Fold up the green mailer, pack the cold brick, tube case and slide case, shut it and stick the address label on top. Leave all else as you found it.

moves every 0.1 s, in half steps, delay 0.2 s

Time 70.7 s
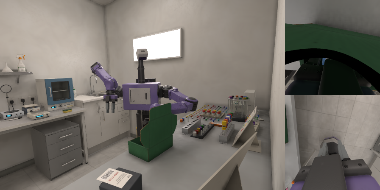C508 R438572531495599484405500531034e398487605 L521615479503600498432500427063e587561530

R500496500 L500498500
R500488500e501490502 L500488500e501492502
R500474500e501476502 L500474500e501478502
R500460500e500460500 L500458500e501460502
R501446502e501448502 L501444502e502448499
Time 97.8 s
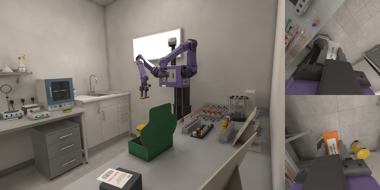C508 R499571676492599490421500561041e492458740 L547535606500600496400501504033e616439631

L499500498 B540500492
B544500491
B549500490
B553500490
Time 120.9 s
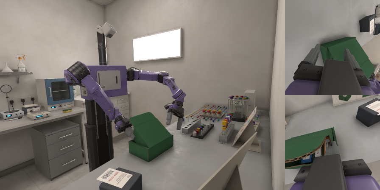C508 R487591458563550440429504429002e419497452 L544585476468577445424444467087e544512586

L425552451480518515500
R500500500499500498518 L439546478
L461530495495504504500
hold
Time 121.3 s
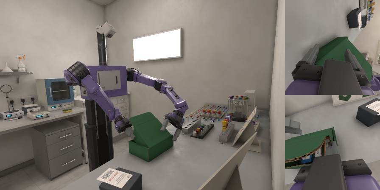C508 R487591458563550441429504429003e419497452 L533593463450563440429431487087e536528571

hold
R495494504 L496502502
R488484512e477502486
R475472517500502500500e458510477
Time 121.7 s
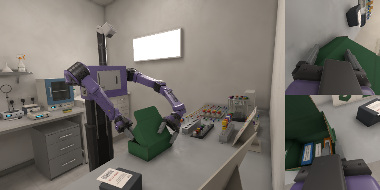C508 R487591458563550440429505429020e419498452 L530596463449561439429430489087e535530571

R461468515e436512466
R445466493504500509503e418486465
R425468462513494525500e400432473
R417454453526492541500e390374492
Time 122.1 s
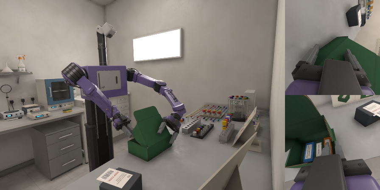C508 R483587460562550440429505430021e414499449 L530596463449561440429430489087e535530571

R421428477541492552500e397330524
R442400516549496555508e421316555
R471384549550498551500e454326580
R506386571541500541508e491360586
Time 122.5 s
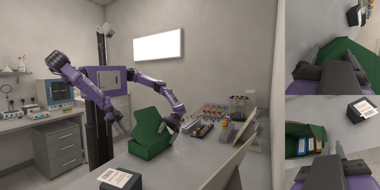C508 R470579454550571451431499427031e397483446 L530596463449561440429430489087e535531571

R545402585531500528500
R575430594520500517507
R594464599509500507500e602468561
R604488602503500501507e619488560
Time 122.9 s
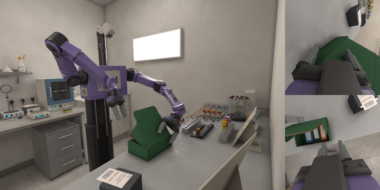C508 R471562465533589469432500427046e393459459 L530596463449561440429430489087e535531571

R607504605499500498500e624504563
R609508604498500496507e621514566
R609510604498500494500e614522569
R592508589e592522563
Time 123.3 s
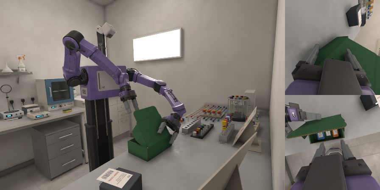C508 R488559481531590470432499427060e410455469 L530596463449561440429430489087e535530571

R560506559e559518542
R530502531499500498500e528510521
R508500509
hold
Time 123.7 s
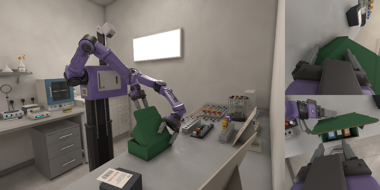C508 R501560494532589469431500427060e426458479 L530596463449561440429430489087e535530571

hold
R512476488506498504500
R527456476511498511500
R538450462516500517500
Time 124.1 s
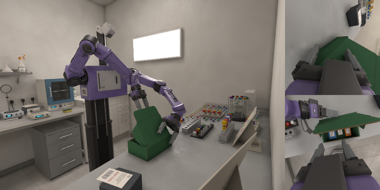C508 R502560495533589469431500427060e427458480 L530596463449561440429430489087e535530571

R542464456519500520500e502540458
R534486466516500517500e510542467
R520506481
R498524505499500498500 L499498503
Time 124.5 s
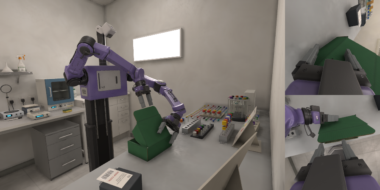C508 R508553489524594477432500427060e425461474 L530596463449561440429430489087e535530571

R477534523491500489500 L496496506
R464546533483500481500 L493498509
R464548533481500480500e509468548 L493502509500498500500
R475538524485498485500e510478539
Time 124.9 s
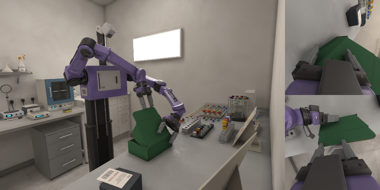C508 R507556490525594477432500427060e427464473 L529595464449561440429430489087e535530571

R486522513e507490521
hold
hold
hold
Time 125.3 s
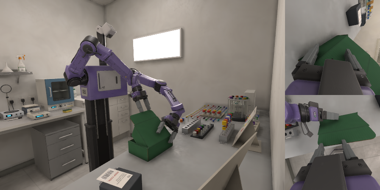C508 R503562494533589470432500427060e428460480 L528596465449561439429430488087e536530573

hold
R493516505497502499500 L501504497500502500500
R486532513497502497500 L502506495
R482544519496502495500 L502508495
R481548517495502493500e526510526 L503508497
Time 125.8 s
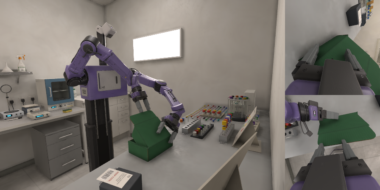C508 R503563494533589469432500427060e428459480 L529596465449561439429430489087e536530573

R488550512486502487500e534518529 L501506497
R493552503477500477500e543530530 L499506498
R499556498469500468500e552552526 L498506501
R506560493465500463500e560574518 L496508502
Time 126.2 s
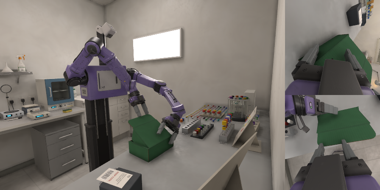C508 R500571497537586464431500428060e432460485 L529597464449561440429430489088e535531571

R516562487464500461500e563596510 L496510502
R525562481465500463500e555618486 L494510502
R530560479471500467500e537640454
R529556477476500475500e517646437
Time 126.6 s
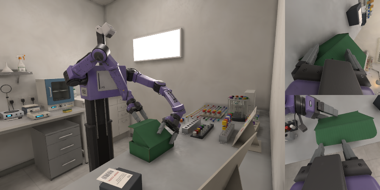C508 R499580497553568450431500427060e441470488 L529597464449561440428431490087e535531571

R530548472489500489500e495620431 L494508502
R530542468504500505500e479582435
R526530469519502520500e469534442
R523518473531502532500e462498446
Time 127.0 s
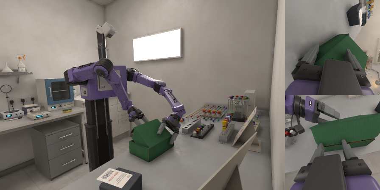C508 R504589493560556443431500427060e445491480 L529597464449561440429430489087e535531571

R517512480539500540500
R515506485541500541500e472474470
R512502493532500530500e482476484
hold
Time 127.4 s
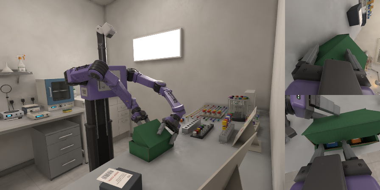C508 R507592489548574453431499428060e440495471 L529597464449561439429430489087e535531571

hold
hold
hold
hold
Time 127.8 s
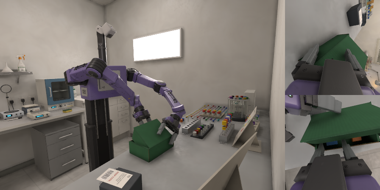C508 R508593489540583461431500427060e438492469 L529597464449561439429430489087e535531571

R500506500508500509500 L501512502505502496507
R498512501519500518500 L505520502509504490500
R494516507526500526500 L505522502513506484500
R489516511526500526500 L502522506517506480500
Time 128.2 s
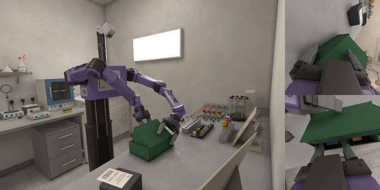C508 R508593489538585463431500427060e438492469 L529598464449562440429431489094e535531571

R484506518525500524500 L500520506519508479500
R479492522522500521500 L501520508520508476500
R482468519519500518500e482488484 L500522506522510475500
R493452509514500513500e483484485 L502524506522510475500
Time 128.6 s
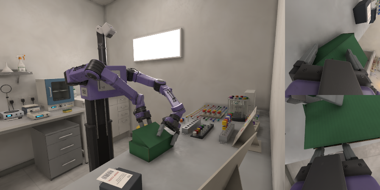C508 R506596491525594476431500427060e436494467 L530600464453571447423438486094e535528568

R519462483510502509500e489496489 L502524504518508481500
R542486461e501516497 L501522502
R546520459503500503500e510534504 L501520502
R535540470e515538509
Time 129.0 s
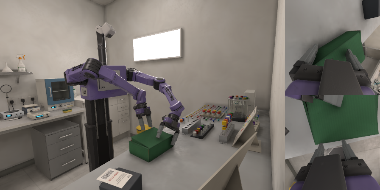C508 R505590491518597483431500428060e434492465 L530602465459580457416448483094e534524563

R519544483e512534508
R508540492e506528504
R503528497
R502522499
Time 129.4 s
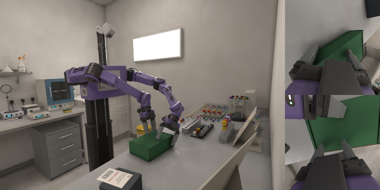C508 R511595486517597484431500428060e436498466 L530603465459581458416449483094e533524562

hold
hold
hold
R491468493497496499500 L514468513e518484523
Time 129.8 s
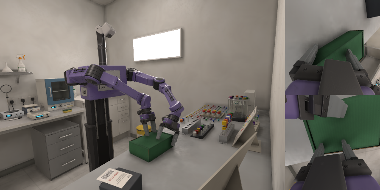C508 R511598486517597484431500427060e436501466 L530603465460581458415450483094e533524562

R480432483494490500497 L526432526500504496486
R459428448483472501500e451436462 L532408534502518488500
R437452418473456503500e436452451 L525414539506534478477
R423480389467444503500e421468442 L515442535510552467500
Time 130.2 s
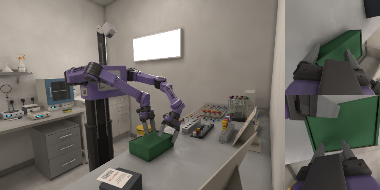C508 R510592484518597482434499425057e435497465 L533597467461582459415451484080e535522565

R419494376465440504495e412478442 L508468529513566460480
R421498370463440505500e408480446 L506484524514574457500
R420502373463438505497e403486450 L506490524514576455480
R422500377463438505500e399488456 L507488523513576453500
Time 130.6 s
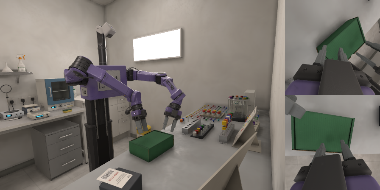C508 R498588467524593471459483410052e423490456 L535588473466590474406467508040e538514567

R421500379463438505500e394492460 L507488523513576453480
R421500379463440505500e390498466 L507488521515576453500
R420504377463440505495 L508488518514570455500
R422506377462438503500 L505492513510550467500
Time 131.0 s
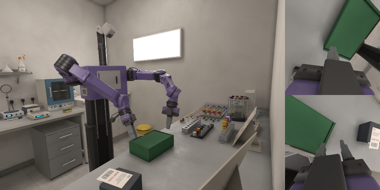C508 R485588446534586463493463408049e406488448 L536586477484598492412489547000e536509561

R421506379462438503497 L503494507506528482500
R422506381462438503500 L502498504
R422506383463438505500
R422506383463438505500e395532503
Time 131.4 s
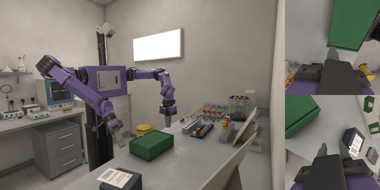C508 R473589426547578459524444420041e388488444 L537585479500600500427500568000e534505559

R420508384463438505495e395546508
R419514385462438503500e403558511
R422518392462440503500
R443514422473456503500
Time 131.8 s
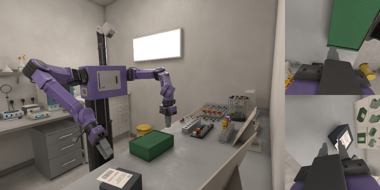C508 R460590407559572463549431447036e370492443 L537585479500600500428500569000e534505559

hold
R490502487494492500500
R499498498
hold
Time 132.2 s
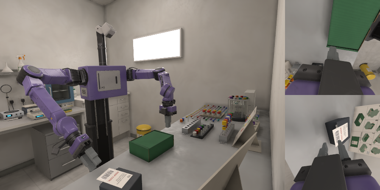C508 R452592394567567468560426470036e361500445 L537585478500600500427500569000e534505559

hold
R518512490500500500500
R536524483500498500500
R551528476
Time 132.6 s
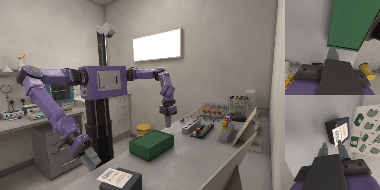C508 R452592394567567467560426470036e361500445 L537585479500600500427500569000e534505559

R554524475500498500500
R553516476
R545508479
R529498488
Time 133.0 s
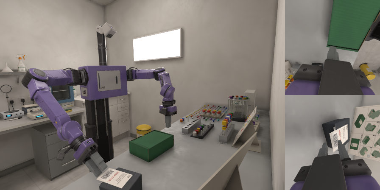C508 R459596390567567468560426471036e368504443 L537585479500600500427500569000e534505559

R513490495500500500464
R502486499
R500484500
R507486497
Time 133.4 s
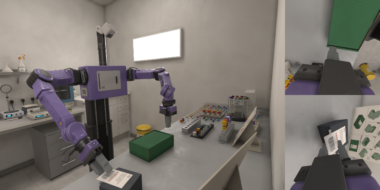C508 R463597388566568468561426471021e375505442 L537585479500600500427500569000e534505559

R502504499
R506494498
R509478496e522468500 Le502500499
R518456492e531446502
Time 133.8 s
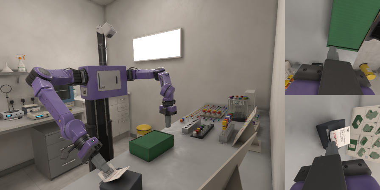C508 R464593388567567468560426471000e374502442 L537585479500600500427500569000e534505559

R524436490
R528414488
R518410492
R507400495
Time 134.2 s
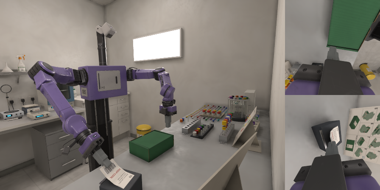C508 R467587387567567468560426471000e378496442 L537584479500600500427500569000e534505559

R497400499
R496424500
R496458502
hold
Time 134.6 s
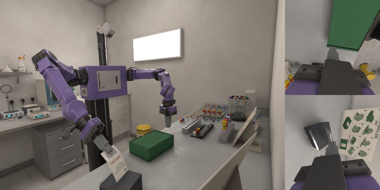C508 R468571386567567468560426471000e382482445 L537585479500600500427500569000e534505559

hold
hold
hold
R522502541500504500500
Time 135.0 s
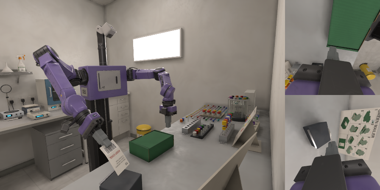C508 R468568386567567468560426471000e383477447 L537585479500600500427500569000e534505559

R543506582500508500500
R559508614500512500500e456538488
R563508623500514500500
R566504624500514500500
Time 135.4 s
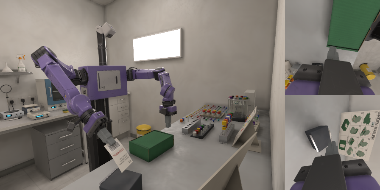C508 R472568394566567467560426469000e381478447 L537585479500600500427500569000e534505559

R566504624499514498500
R568504625499512498500
R568506625499512498500
R566508626500512500500
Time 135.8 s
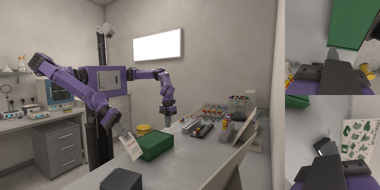C508 R482570414563567461557426465000e378485444 L537584479500600500427500569000e534505559

R566508626500514500500
R566508626500514500500
R566508626500514500500
R565510629500512500500
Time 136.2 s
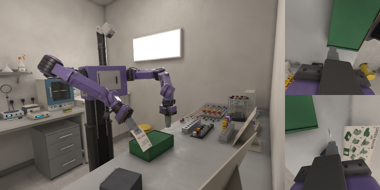C508 R493571435560567457554426460000e389488444 L537585479500600500427500569000e534505559

R564510627500512500500e617518535
R562512626500512500500e619524545
R558518621500514500500e616528553
R536542600e594538547
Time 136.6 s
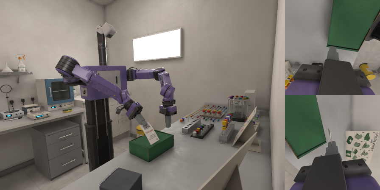C508 R504572456557567452551426457000e408490448 L537585479500600500427500569000e534505559

R510566576500506500500e568546537 L497500497
R487580551e539554520 L473506477
R476582536e525554513 L446510454
R473576529e517552508 L423518437
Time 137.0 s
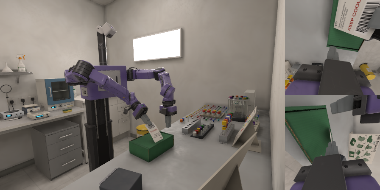C508 R509580472554567449549426454000e424495455 L537585479500600500427500569000e534505559

R473568524 L417526433
R481546517 L422544439
R489526511 L433560450
L456550469
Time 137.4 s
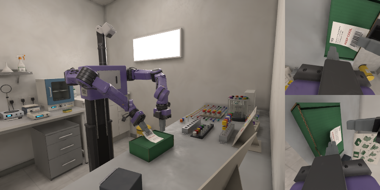C508 R505592476554567449549426454000e428504457 L526588469500600500428500569000e528507550

L476528484
L491510495
hold
hold
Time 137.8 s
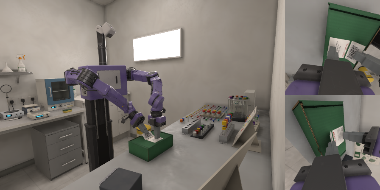C508 R504594477554567449548426454000e428506458 L519595463500600500427500569000e520512543

hold
L500512504e503512503
L497522508
L497524508
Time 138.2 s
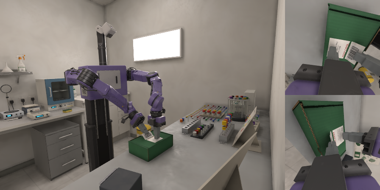C508 R504594477554567449548426454000e428506458 L518595463500600500427500569000e519512543

R500500500500500500514
hold
hold
R500498500
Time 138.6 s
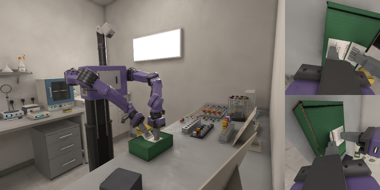C508 R504594477554567449548426454014e428506458 L518598464500600499427501569000e520514543

R500496500 L499506503
R493490505 L499496503
R484480513500500500518 L494486507
R458460518502500504500 L474488526
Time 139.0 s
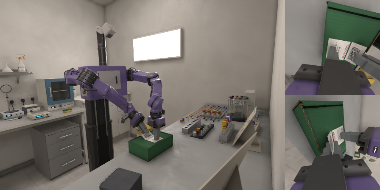C508 R504594477554567449548426454015e428506458 L518598464500600499427501569000e520514543

R433444515505500507506 L453494544
R411450485509500511500 L455508543e526490521
R402464448515500515506 L470518528
R398480417519500518500e372448443 L489518509
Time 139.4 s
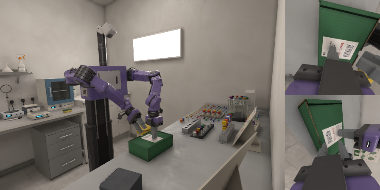C508 R497588479552569450550428453038e425501456 L514596468500600500427500569000e523511545

R397486405520500522506e357452450 L498512501
R398488402520500522500e351458461
R404488410519500520500 L500506500
R432492436514500513500 L500496500
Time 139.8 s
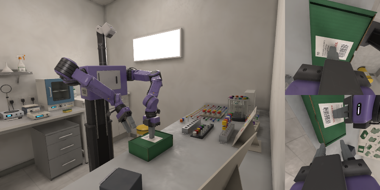C508 R480583467545578457557438446050e407492447 L511598471500600500427501569000e525511547

R464496465 L496486502
L485486515
L475494528
L475510528
